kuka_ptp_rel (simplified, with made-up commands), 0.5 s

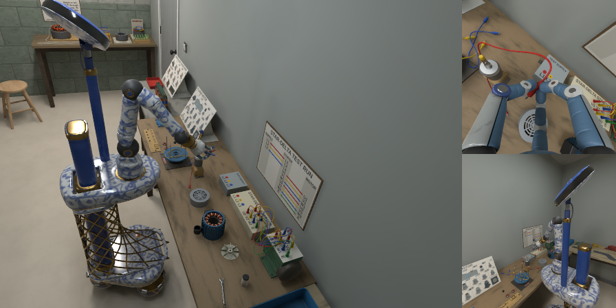R joints 11 2 -16 139 87 29 -24, 483 -77 256, 69 19 -70, 21 -98 -6, 4, tips 0 -13 145, 6 6 143, -5 7 143. Torso joints 586. Base. Camera -66 -1369 1302, 38 71 -59, 91 -40 11

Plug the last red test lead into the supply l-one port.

PTP_REL {A1 2.81, A2 23.27, A3 1.80, A4 -2.95, A5 37.22, A6 20.72, A7 -40.55}
GRIP(14.2)
SET_thumb({thumb_x 0.0, thumb_y 6.9, thumb_z -4.9})
SET_index({index_x -7.9, index_y -4.8, index_z -7.8})
SET_middle({middle_x 7.7, middle_y -4.8, middle_z -7.7})
